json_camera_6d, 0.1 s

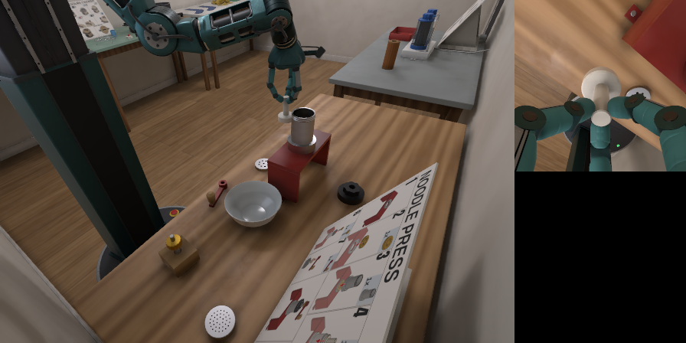R 84 -219 790, 5 77 64, -45 59 -67, 13, tips 0 -15 152, 14 8 152, -12 7 152. Base. Camera 526, -5 -77 -64
{"arm": {"position": [0.084, -0.219, 0.790], "rotation": [0.893, 0.253, -0.373, -0.448, 0.586, -0.675], "gripper": 0.013, "thumb": [0.000, -0.015, 0.152], "index": [0.014, 0.008, 0.152], "middle": [-0.012, 0.007, 0.152]}, "base": [0.000, 0.000, 0.000]}

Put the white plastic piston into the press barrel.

{"arm": {"position": [0.088, -0.238, 0.741], "rotation": [0.864, 0.288, -0.414, -0.502, 0.570, -0.651], "gripper": 0.000, "thumb": [0.000, -0.007, 0.148], "index": [0.004, 0.002, 0.147], "middle": [-0.001, 0.000, 0.147]}, "base": [0.000, 0.000, 0.000]}
